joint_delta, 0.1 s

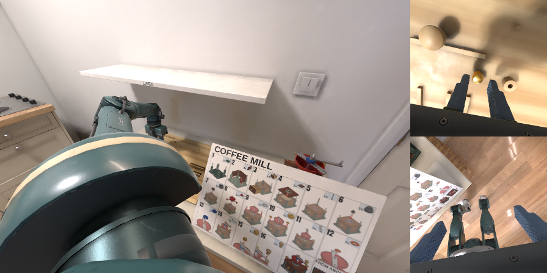R joints 136 36 -105 99 -51 98 -119, 391 -143 418, 0 0 -100, 0 -100 0, 110. L joints 60 89 -97 40 -60 67 -23, 222 770 50, 0 -2 -100, 53 -85 2, 30. Torso joints 410. Base. Head 57 34. Camera 77 75 556, 45 69 -56, 84 -54 0

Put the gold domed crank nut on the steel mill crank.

L472490483505525460501500 B500500500
